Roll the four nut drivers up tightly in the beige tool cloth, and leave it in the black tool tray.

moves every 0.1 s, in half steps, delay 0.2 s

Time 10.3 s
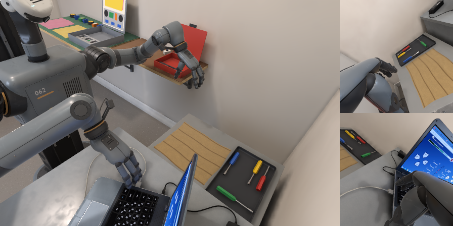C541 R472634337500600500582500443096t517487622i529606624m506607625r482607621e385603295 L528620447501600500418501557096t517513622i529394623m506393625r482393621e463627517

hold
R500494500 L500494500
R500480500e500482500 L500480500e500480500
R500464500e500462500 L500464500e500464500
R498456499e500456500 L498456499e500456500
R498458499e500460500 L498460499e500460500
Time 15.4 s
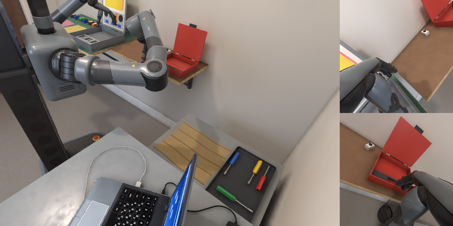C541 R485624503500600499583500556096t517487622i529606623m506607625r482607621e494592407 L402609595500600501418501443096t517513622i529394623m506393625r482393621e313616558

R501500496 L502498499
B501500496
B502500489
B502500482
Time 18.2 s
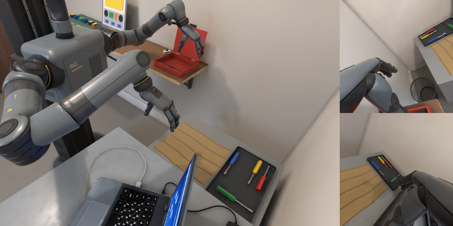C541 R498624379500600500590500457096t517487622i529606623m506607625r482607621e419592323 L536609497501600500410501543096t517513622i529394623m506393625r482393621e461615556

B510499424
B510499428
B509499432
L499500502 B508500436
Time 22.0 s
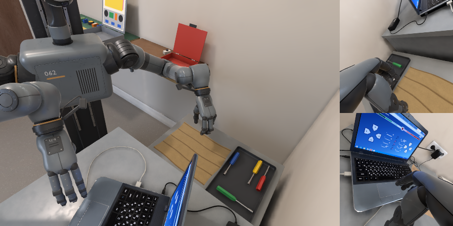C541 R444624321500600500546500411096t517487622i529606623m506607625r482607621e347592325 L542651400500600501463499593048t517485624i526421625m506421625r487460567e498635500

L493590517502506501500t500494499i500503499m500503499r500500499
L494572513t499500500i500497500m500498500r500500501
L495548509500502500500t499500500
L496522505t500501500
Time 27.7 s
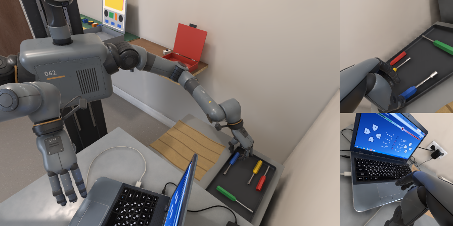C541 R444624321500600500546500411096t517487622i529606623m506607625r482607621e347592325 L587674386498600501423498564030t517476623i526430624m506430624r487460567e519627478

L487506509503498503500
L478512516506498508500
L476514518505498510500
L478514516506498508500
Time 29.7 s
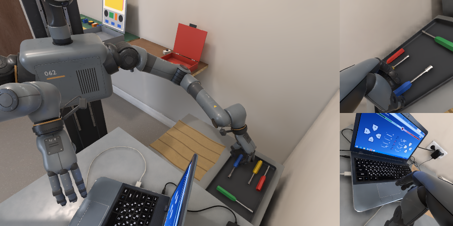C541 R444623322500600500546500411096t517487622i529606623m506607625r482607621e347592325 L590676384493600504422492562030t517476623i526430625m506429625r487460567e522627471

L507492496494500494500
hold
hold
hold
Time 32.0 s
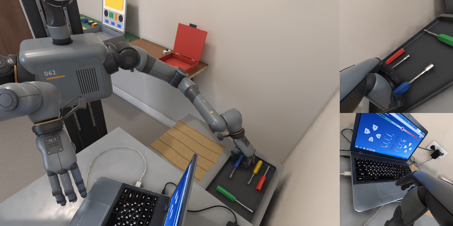C541 R444624322500600500546500411096t517487622i529606623m506607625r482607621e347592325 L591683382500600500421500562022t517472623i525432625m506435625r487460567e519631471

Lt500501500i499508499m500501500
hold
Lm500499499
Li499508499
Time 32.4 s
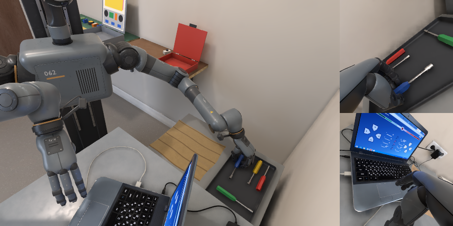C541 R444624321500600500546500411096t517487622i529606623m506607625r482607621e347592325 L591683382500600500421500562019t517472624i525433625m506439625r487460567e519631471

Li499509499
hold
Li499510498
Li499511498
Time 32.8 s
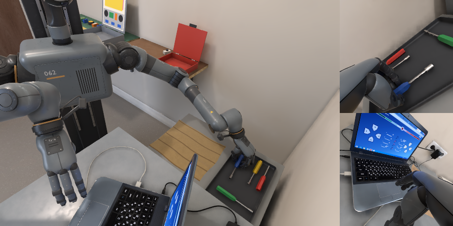C541 R444624321500600500546500411096t517487622i529606623m506607625r482607621e347592325 L591683382500600500421500562020t517473623i525435626m506438624r487460567e519631471

hold
Lt500498500i500505498
Lt501493498i499507497m500502499r500500499
Lt501488497i499509496m500505498r500500497
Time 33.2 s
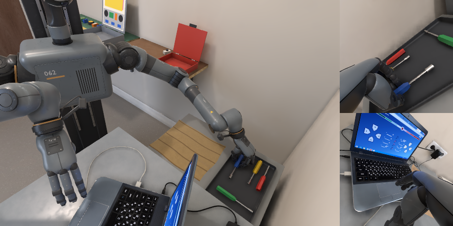C541 R444624321500600500546500411096t517487622i529606623m506607625r482607621e347592325 L591683382500600500421500562018t517473623i525439626m506438624r487460567e519631471

Lt501487496i499511496
L497508503i499511497r500500497
L497488503t501489498r500500497
L494466505r500500497
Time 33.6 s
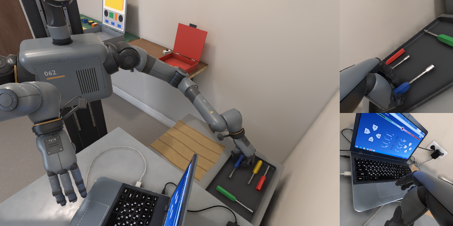C541 R444624321500600500546500411096t517487622i529606623m506607625r482607621e347592325 L591683382500600500421500562014t517470623i525439625m506439623r487460564e519631471

L482450511501500502500r500500497
L463454520503500503500t503488497i499508497r500500497
L438476531505502506500e489478551
L420494543508502509500r500499497e479480561
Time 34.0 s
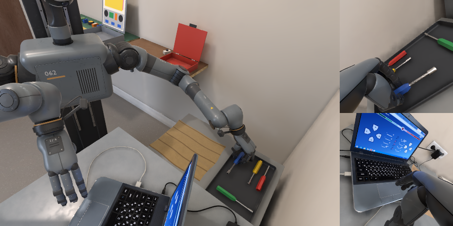C541 R444624321500600500546500411096t517487622i529606623m506607625r482607621e347592325 L588676384498600501421498562014t515471624i525441625m506440623r487460561e520628476

L410502548507502511500e473486563
L408502547507502511500
L406504547507502511500r500499499
L408506547507502511500
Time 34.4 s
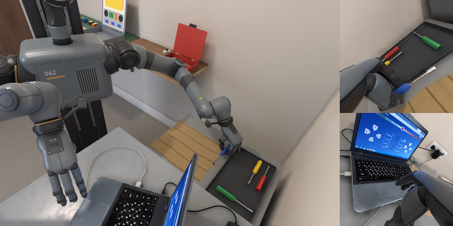C541 R444624322500600500546500411096t517487622i529606623m506607625r482607621e347592325 L573674392494600505422492562014t516471624i525441625m506440623r487459558e516625487

L410508548509502511500
L416512543507502511500
L435522536504502507500
L453534530503502503500
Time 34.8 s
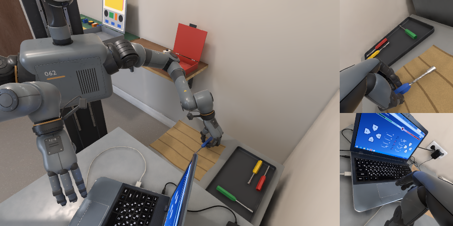C541 R444623321500600500546500411096t517487622i529606623m506607625r482607621e347592325 L551676404486598511424482563014t516471624i525441625m506440623r487458557e505624501

L474534517
L489528507501500502500
L498516501
hold
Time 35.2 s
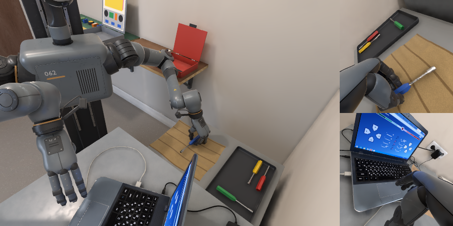C541 R444623322500600500546500411096t517487622i529606623m506607625r482607621e347592325 L542682410484598513425480563014t516471624i525441625m506440623r487458557e500625505

hold
hold
L500498500t501494499i500504499m500502500
L500494500t500499500i500501500m500501500
L500486500t500501500i500499500m500499500
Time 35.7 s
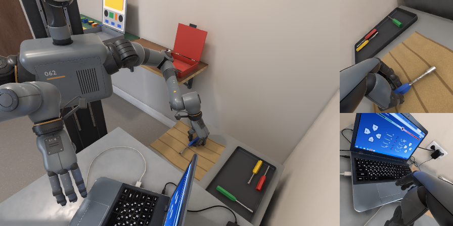C541 R444624321500600500546500411096t517487622i529606623m506607625r482607621e347592325 L542684410484598513425479563014t516471624i525441625m506440623r486458557e500625505

L502476499t500501500i500498500m500498500
L519462487499500498500t500502500i500498500m500497500
L540456470i501494500m500496500r500501502e537486474
L565472453497500497500t501500500i501494500r500501505e551490455
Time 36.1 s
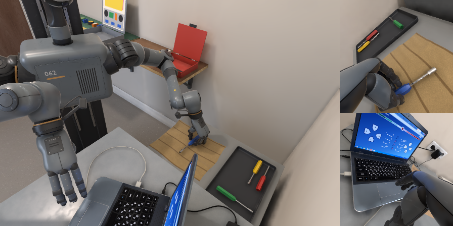C541 R444624322500600500546500411096t517487622i529606623m506607625r482607621e347592325 L543680409484598513425479563017t516472624i525440625m506439624r487458557e502624504

L581490441495498494500m500498501r500502507
L586498436495498494500m500498501r500501506
L587500434495500494500r500501505
L587500434494500492500i500500499r500500503
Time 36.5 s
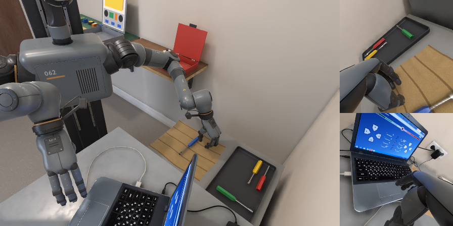C541 R444624321500600500546500411096t517487622i529606623m506607625r482607621e347592325 L557675398487599511424483563022t517473624i525434625m506435624r487460562e513623492

L587500434494498492500r500500502
L586500436494498492500
L587500434494500492500
L587500434494500492500
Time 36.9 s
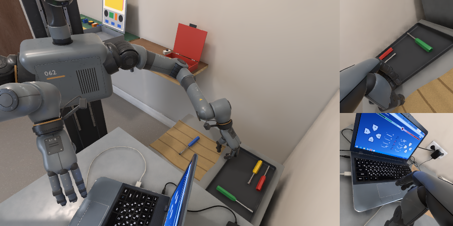C541 R444624321500600500546500411096t517487622i529606623m506607625r482607621e347592325 L574674385490599508424487563022t517473624i525434624m506434625r487460566e520625479

L587500434494498492500
L584502436494498492500
L582502437494500492500
L566500447496500493500
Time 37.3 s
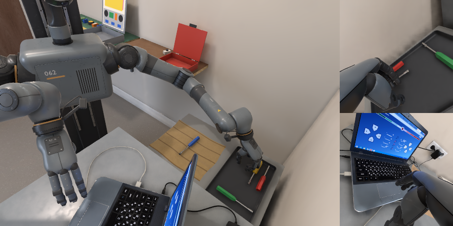C541 R444624321500600500546500411096t517487622i529606623m506607625r482607621e347592325 L594674371494600504423493563023t517473624i525433624m506434625r487460566e525627459

L548500460
L525500478499500496500
hold
L500502500499500498500
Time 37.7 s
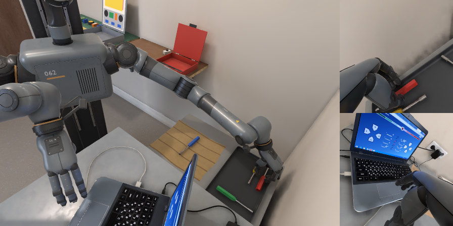C541 R444624321500600500546500411096t517487622i529606623m506607625r482607621e347592325 L609673359497600501422497563023t517473624i525433624m506434625r487460566e526623435

hold
L498502499500502500500t500503500i500497500m500497500
L487500494500514500500t500504500m500496500
L474500488500530500500
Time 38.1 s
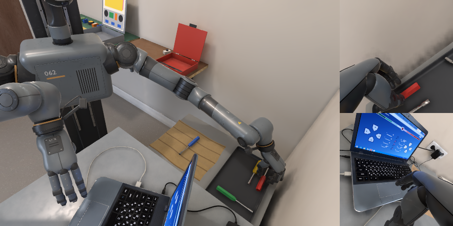C541 R444624322500600500546500411096t517487622i529606623m506607625r482607621e347592325 L609674359499600501422498563023t517473624i525433624m506434625r487460566e526624436

L463500485500544500500
L455500482500552500500i500499500
L451498481499558502500
L450498480499560502500
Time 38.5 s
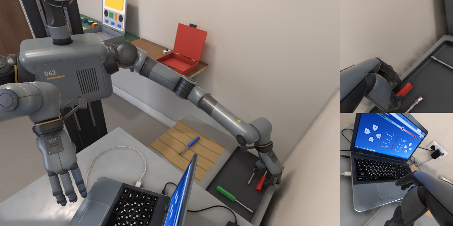C541 R444624321500600500546500411096t517487622i529606623m506607625r482607621e347592325 L603674356499600501441498581030t517477624i526431624m506430625r487460566e526624439

L450498480498558501500
L448500478499558502500
L448500478499560502500
L450498479499560502500
